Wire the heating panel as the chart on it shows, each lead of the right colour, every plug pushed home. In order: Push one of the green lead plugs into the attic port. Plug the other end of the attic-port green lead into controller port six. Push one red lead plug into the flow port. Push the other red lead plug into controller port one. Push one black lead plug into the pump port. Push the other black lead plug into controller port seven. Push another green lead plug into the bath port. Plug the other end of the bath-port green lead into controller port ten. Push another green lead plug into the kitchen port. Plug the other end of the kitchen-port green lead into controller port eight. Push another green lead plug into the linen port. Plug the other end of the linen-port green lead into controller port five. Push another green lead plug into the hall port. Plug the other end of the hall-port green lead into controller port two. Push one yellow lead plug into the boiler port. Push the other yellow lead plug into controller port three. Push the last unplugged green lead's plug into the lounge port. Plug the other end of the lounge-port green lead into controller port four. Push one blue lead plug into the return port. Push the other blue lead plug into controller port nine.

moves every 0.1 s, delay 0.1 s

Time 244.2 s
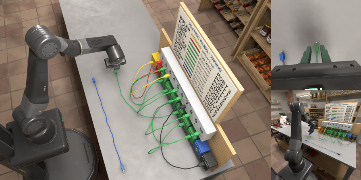C559 R470781465489591539596500526026e414667407

R501519498500504500500
R501520498500504500500
R500518498
R499515498500501500500
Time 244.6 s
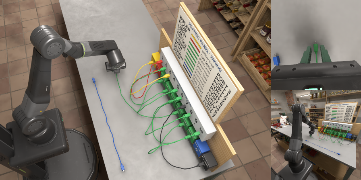C559 R471790464491591540598500522026e418670410

R499510499
R499506499
hold
R499500499
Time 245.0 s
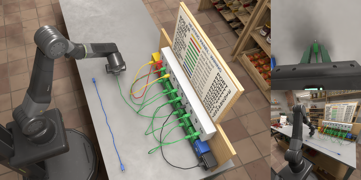C559 R471793464491591540598500521026e419671412

R499499499500500499474
hold
R500499500
hold
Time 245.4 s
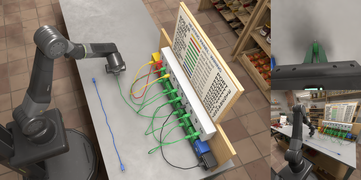C559 R471793464492591540598500521013e419671412

hold
hold
R499487499500501500500
R499472499500502501500
R499457498500503500500
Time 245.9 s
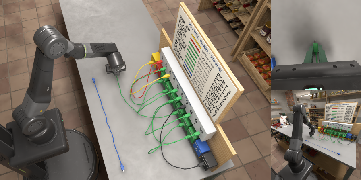C559 R471790464492591540598500520013e416669409

R502449496500505500500
R508448486500511500500
R516453474500517500500
R523461463500523500500
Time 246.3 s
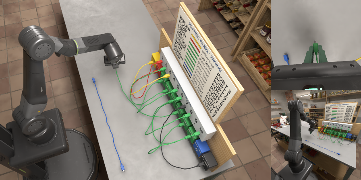C559 R473769460497591540600500508013e406661399

R528469457500527500500
R530473454500528500500
R529473453500528500500
R529473453499528500500
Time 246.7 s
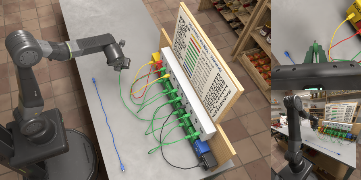C559 R487754439515591538593501463013e400657389

R531474453499528500500
R534477455500528500500
R537479456500528500500
R540481457499529500500
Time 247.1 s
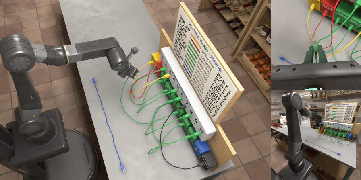C559 R500744422527591530573501432013e400657384

R541482459499528499500
R545487465499525499500
R548493474500522499500
R546502490500514500500
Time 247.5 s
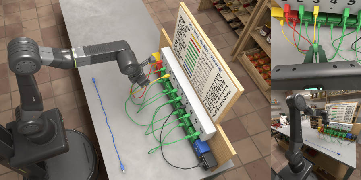C559 R522737404537592516537501407013e411660384

R540509503
R530510508499501499500
R520507507
R509502504
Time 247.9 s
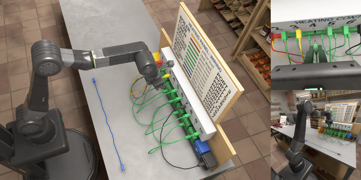C559 R535741406538592513533500405013e424666388

hold
hold
hold
hold
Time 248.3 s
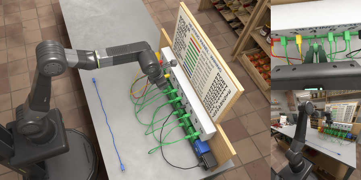C559 R536741406538592513533500406013e424667388

R499500500
R499500501
hold
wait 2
R504500502
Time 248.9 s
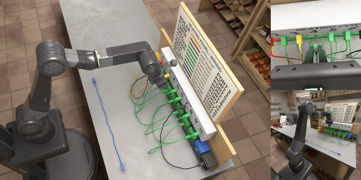C559 R536742406538592513533500406013e424667388

R508500503
R509500503
R507498503
R506499502
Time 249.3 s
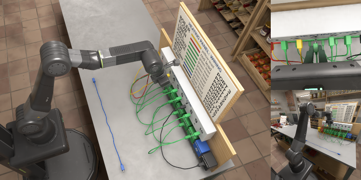C559 R540742408538592513533500406013e428669389

R505499502
R506499502501500499500
R508501503
R508501503
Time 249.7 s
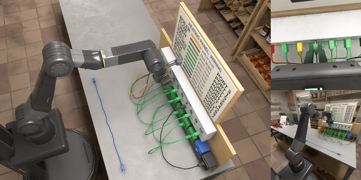C559 R542741408537592513533500406013e430671390

R509501503501500498500
R507501503
hold
R505501502500500498500
hold
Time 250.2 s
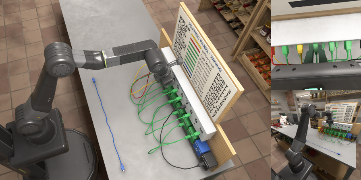C559 R543741409538592514533501406013e431671390

hold
R502501501500500499500
R500501500500500500513
hold
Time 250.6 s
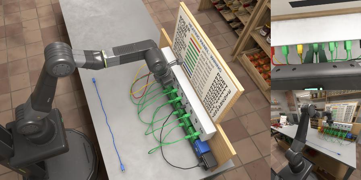C559 R543741409538592513532500405013e431671390

R500501500
hold
R497497499
R494491498
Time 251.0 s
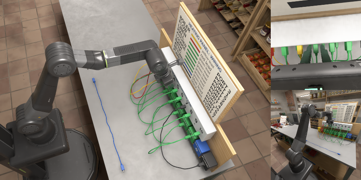C559 R543742409538592513533500405026e430671390

R489485496
R480477492500501500500
R471474485500503499500
R466486470500511498500
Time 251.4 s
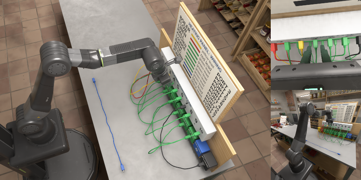C559 R535733405539591513531500405026e421665387

R465504455501521497500
R467516448501526496500
R469520447500527496500
R470522446499527496500
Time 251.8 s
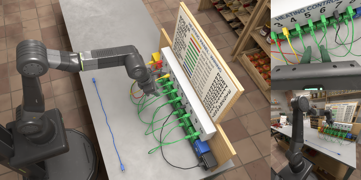C559 R523737387545589501501501400026e407658380

R469523446499528496500
R469523446498528496500
R469522445498528496500
R468523445497528496500
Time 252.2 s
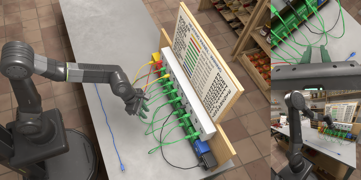C559 R510747363546586480460500408026e400656376

R468523446497528496500
R468523446497528497500
R467523446496528497500
R468526448496527498500
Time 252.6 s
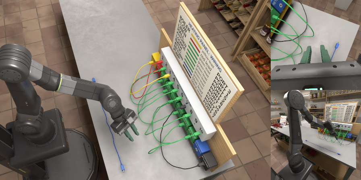C559 R496757339538583459426501432026e400656372

R470529452496526498500
R478535466496520499500
R488538482497514499500
R495533493498508499500
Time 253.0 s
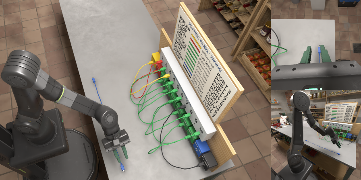C559 R485771322524580445408500460026e412660368

R498524498499504500500
R498512500
hold
hold
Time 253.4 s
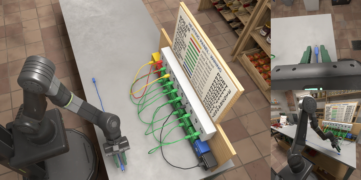C559 R484780321521579442406500466026e418662367

hold
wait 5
R500506501
R499514501
R499519502500501500500
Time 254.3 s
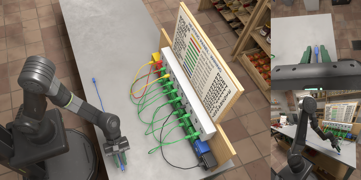C559 R484782321521579442406500466026e420664367

R499520502
R499519501
R499515501
R499510501
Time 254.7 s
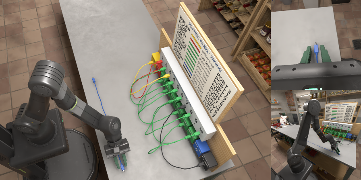C559 R484791321520579442406500467026e427667365

R499506501
R499503500
hold
hold
